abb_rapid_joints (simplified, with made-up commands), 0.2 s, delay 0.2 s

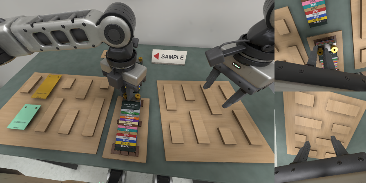R joints 131 51 -124 128 -70 75 127, 337 -191 111, 0 0 -100, 87 50 0, 60. L joints 85 30 -81 120 89 -97 64, 341 68 68, 0 0 -100, -43 -90 0, 17. Torso joints 357. Base. Head 6 52. Camera 115 8 374, 62 7 -78, 11 -99 0
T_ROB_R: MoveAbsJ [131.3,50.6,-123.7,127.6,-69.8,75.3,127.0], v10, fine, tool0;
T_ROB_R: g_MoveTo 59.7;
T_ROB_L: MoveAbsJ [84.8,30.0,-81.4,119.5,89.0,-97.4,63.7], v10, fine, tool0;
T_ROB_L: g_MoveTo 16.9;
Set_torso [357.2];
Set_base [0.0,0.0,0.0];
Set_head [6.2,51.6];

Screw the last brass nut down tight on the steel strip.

T_ROB_R: MoveAbsJ [131.3,50.5,-123.7,127.5,-69.6,75.5,126.9], v10, fine, tool0;
T_ROB_L: MoveAbsJ [85.7,30.5,-82.2,119.9,89.3,-96.4,13.5], v20, fine, tool0;
T_ROB_L: g_MoveTo 9.0;
Set_torso [356.2];
